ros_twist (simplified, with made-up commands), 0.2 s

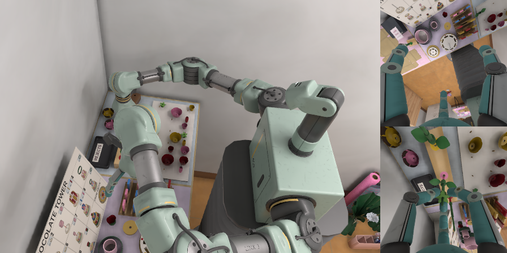R 573 -362 174, 0 0 -100, -67 74 0, 21, tips 0 -17 146, 15 8 146, -19 11 147. L 446 99 519, 0 0 -100, 0 -100 0, 142, tips 0 82 147, 71 -41 147, -71 -41 147. Base. Camera 381 515 1291, -6 -62 -78, -99 -4 11

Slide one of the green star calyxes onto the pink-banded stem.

right_twist: {linear: {x: -0.002, y: 0.002, z: -0.015}, angular: {x: 0.00, y: 0.00, z: 0.00}}
right_gripper: {position: 0.006}
right_thumb: {thumb_x: 0.000, thumb_y: 0.000, thumb_z: 0.000}
right_index: {index_x: 0.000, index_y: 0.000, index_z: 0.000}
right_middle: {middle_x: 0.000, middle_y: 0.000, middle_z: 0.000}
left_twist: {linear: {x: 0.000, y: 0.000, z: 0.000}, angular: {x: 0.00, y: 0.00, z: 0.00}}
left_gripper: {position: 0.142}
left_thumb: {thumb_x: 0.000, thumb_y: 0.000, thumb_z: 0.000}
left_index: {index_x: 0.000, index_y: 0.000, index_z: 0.000}
left_middle: {middle_x: 0.000, middle_y: 0.000, middle_z: 0.000}
cmd_vel: {linear: {x: 0.000, y: 0.000}, angular: {z: 0.00}}
